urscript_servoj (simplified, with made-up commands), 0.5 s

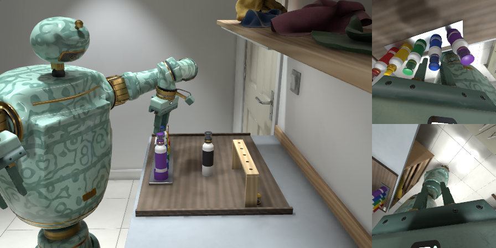R joints 105 94 -65 133 -103 124 14, 299 -341 214, 6 26 -96, -20 -94 -26, 32. L joints 116 63 -86 139 -101 123 37, 279 234 172, -21 0 -98, 0 -100 0, 31. Torso joints 303. Base. Camera 900 -699 570, -46 83 -32, 87 48 0
right: servoj([1.8317, 1.6371, -1.1420, 2.3172, -1.7926, 2.1627, 0.2474])
right: rq_move(182)
left: servoj([2.0212, 1.0983, -1.5047, 2.4276, -1.7613, 2.1402, 0.6401])
left: rq_move(182)
set_torso([0.303])
set_base([0.000, 0.000, 0.0000])

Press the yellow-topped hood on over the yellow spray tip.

right: servoj([1.8342, 1.6364, -1.1386, 2.3167, -1.7923, 2.1680, 0.2464])
left: servoj([2.1015, 1.1001, -1.5070, 2.3868, -1.7140, 2.1611, 0.6017])
set_torso([0.302])
set_base([0.000, 0.000, 0.0003])
